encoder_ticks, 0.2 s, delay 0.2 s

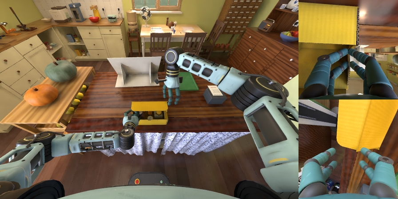R joints 86 24 -84 74 98 -106 41, 486 -115 1127, -30 -3 -95, 93 18 -30, 58, tips 18 -37 131, 19 37 131, -19 37 131, -19 -37 131. L joints 41 40 -89 120 -21 -82 6, 472 103 1005, 88 3 -47, -5 100 -3, 0, tips 18 5 131, 19 -8 130, -19 -6 131, -19 10 131. Torso joints 851. Base. Head 0 50. Camera 131 0 1547, 64 0 -77, 0 -100 0
3028,2318,1090,2886,3163,847,2511,58,18,-37,131,19,37,131,-19,37,131,-19,-37,131,2512,2506,1033,3417,1809,1113,2115,0,18,5,131,19,-8,130,-19,-6,131,-19,10,131,851,0,0,2048,2049,2616

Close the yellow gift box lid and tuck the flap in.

2997,2202,1083,2767,3155,878,2621,58,18,-37,131,19,37,131,-19,37,131,-19,-37,131,2512,2506,1033,3416,1810,1115,2115,0,18,6,130,19,-6,129,-19,-4,129,-19,7,129,851,0,0,2048,2049,2617
